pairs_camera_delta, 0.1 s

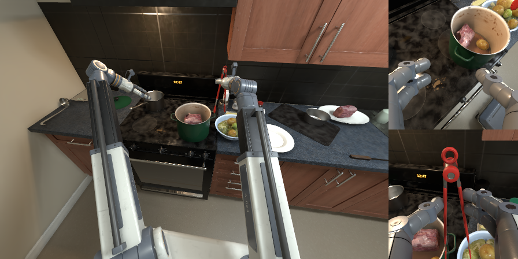R 155 -258 735, -12 -45 89, 99 -9 9, 23, tips 0 -20 146, 12 19 147, -12 22 147. L -275 -194 800, 61 25 76, 60 49 -64, 60, tips 0 39 145, 12 -38 147, -12 -38 147. Camera 740, 0 -73 -69

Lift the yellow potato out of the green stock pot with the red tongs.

R: position x=-54 y=+0 z=+1 rotation rx=+0.4 ry=+6.0 rz=+5.6 grip=-15 thumb thumb_x=+0 thumb_y=+5 thumb_z=-2 index index_x=+0 index_y=-3 index_z=-1 middle middle_x=+0 middle_y=-4 middle_z=-1 | L: position x=+0 y=+0 z=+0 grip=+1 thumb thumb_x=+0 thumb_y=+0 thumb_z=+0 index index_x=+0 index_y=+0 index_z=+0 middle middle_x=+0 middle_y=+0 middle_z=+0
